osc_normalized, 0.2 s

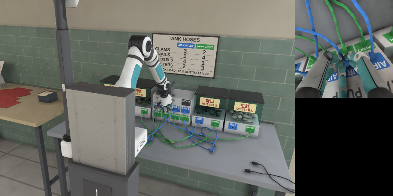R 656 -66 110, 44 0 -90, 86 27 43, 17, tips 0 -13 145, 13 -4 146, 14 16 147, -12 10 145, -9 -3 142. Base. Camera -838 -469 751, 88 32 -34, 35 -94 2

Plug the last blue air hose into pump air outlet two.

[0.000, 0.003, -0.001, 0.000, 0.000, 0.000, 1.00, 0.000, 0.015, -0.008, -0.022, 0.010, -0.018, -0.017, -0.020, -0.017, 0.012, -0.021, -0.015, 0.017, 0.004, -0.012, 0.000, 0.000, 0.000]
